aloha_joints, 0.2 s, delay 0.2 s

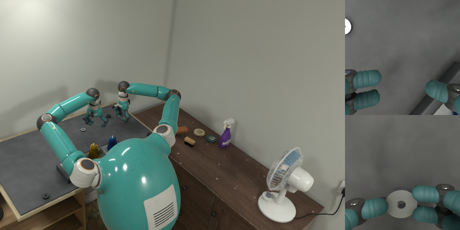R joints 101 78 -69 102 -80 92 -129, 497 -283 78, 0 0 -100, 100 -7 0, 23, tips 0 -23 129, 12 17 131, -12 18 131. L joints 120 34 -71 89 -80 87 -62, 469 -78 131, 9 -15 -98, -82 -58 1, 45, tips 0 33 135, 12 -29 130, -12 -30 130. Torso joints 433. Base. Camera -915 769 1323, 57 -61 -56, -67 -73 11
[2.100, 0.587, -1.246, 1.550, -1.404, 1.510, -1.085, 0.36, 0.000, 0.033, 0.135, 0.012, -0.029, 0.130, -0.012, -0.030, 0.130, 1.755, 1.368, -1.208, 1.773, -1.393, 1.610, -2.255, 0.18, 0.000, -0.023, 0.129, 0.012, 0.017, 0.131, -0.012, 0.018, 0.131, 0.433, 0.000, 0.000, 0.000]

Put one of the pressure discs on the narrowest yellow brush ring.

[2.073, 0.544, -1.303, 1.360, -1.434, 1.464, -1.249, 0.35, 0.000, 0.032, 0.131, 0.012, -0.029, 0.130, -0.012, -0.029, 0.130, 1.914, 1.279, -1.189, 1.962, -1.285, 1.671, -1.931, 0.07, 0.000, -0.019, 0.127, 0.012, 0.014, 0.129, -0.012, 0.013, 0.129, 0.430, 0.000, 0.000, 0.000]
